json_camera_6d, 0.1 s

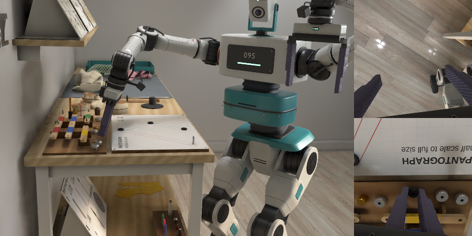R -261 49 1476, -30 93 23, -2 24 -97, 19. L 374 -91 1155, -3 97 24, -76 -18 62, 128. Base. Camera 452, 3 -97 -24
{"right": {"position": [-0.261, 0.049, 1.476], "rotation": [0.955, 0.292, 0.054, -0.018, 0.240, -0.971], "gripper": 0.019}, "left": {"position": [0.374, -0.091, 1.155], "rotation": [-0.647, 0.163, -0.745, -0.762, -0.183, 0.621], "gripper": 0.128}, "base": [0.000, 0.000, 0.000]}

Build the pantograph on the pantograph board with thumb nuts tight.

{"right": {"position": [-0.206, 0.045, 1.469], "rotation": [0.956, 0.288, 0.054, -0.019, 0.242, -0.970], "gripper": 0.000}, "left": {"position": [0.374, -0.091, 1.155], "rotation": [-0.647, 0.163, -0.745, -0.762, -0.183, 0.622], "gripper": 0.128}, "base": [0.000, 0.000, 0.000]}
